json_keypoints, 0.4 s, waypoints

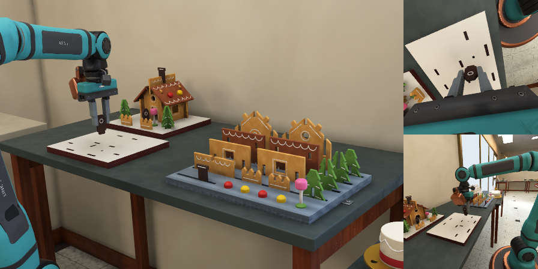R 401 232 105, 0 -1 -100, -99 -14 0, 29. Camera -232 -1210 474, 55 79 -27, 81 -58 -4
{"arm": {"points": [401.8, 232.9, 225.1, 425.9, 235.5, 105.0, 377.1, 228.6, 105.2]}}

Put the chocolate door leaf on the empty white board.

{"arm": {"points": [393.9, 290.7, 194.9, 417.5, 296.5, 74.9, 370.0, 284.5, 75.0]}}
